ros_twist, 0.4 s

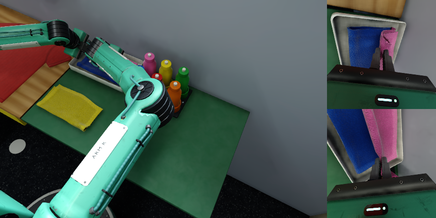R 748 35 73, 50 1 -87, 87 -1 50, 5. L 749 209 75, 50 0 -87, 87 -1 50, 8. Base. Camera 223 -423 841, 47 21 -86, 47 -88 4

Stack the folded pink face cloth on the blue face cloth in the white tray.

right_twist: {linear: {x: -0.057, y: -0.001, z: -0.049}, angular: {x: 0.01, y: 0.01, z: 0.00}}
right_gripper: {position: 0.000}
left_twist: {linear: {x: -0.055, y: 0.000, z: -0.048}, angular: {x: -0.01, y: 0.00, z: 0.00}}
left_gripper: {position: 0.005}
cmd_vel: {linear: {x: 0.000, y: 0.000}, angular: {z: 0.000}}
